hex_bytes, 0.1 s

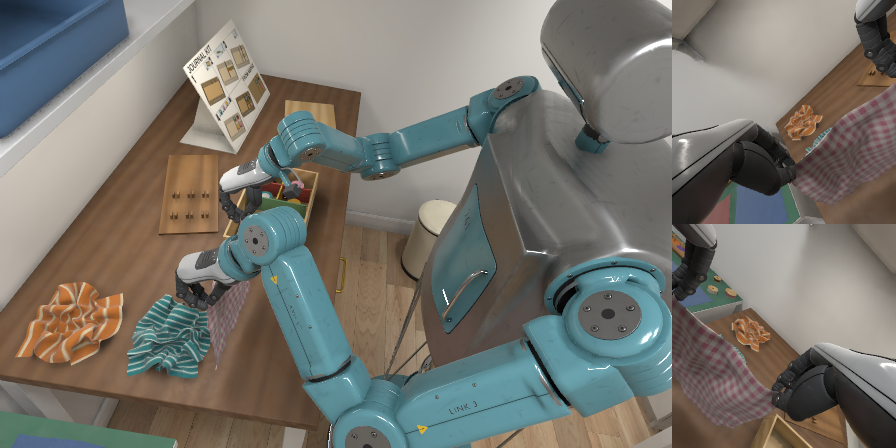R -104 601 607, 1 100 0, -100 1 9, 0, tips 15 42 122, 22 54 125, 4 53 124. L -126 601 406, 1 100 0, 100 -1 -10, 0, tips 16 -44 122, 21 -57 125, 4 -52 124. Base. Camera 853, 10 70 71, 99 -14 0

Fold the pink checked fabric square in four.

800800800800800800FFF800800800800800800800800800800800800800800800FFF800800800800800800800800800800800800
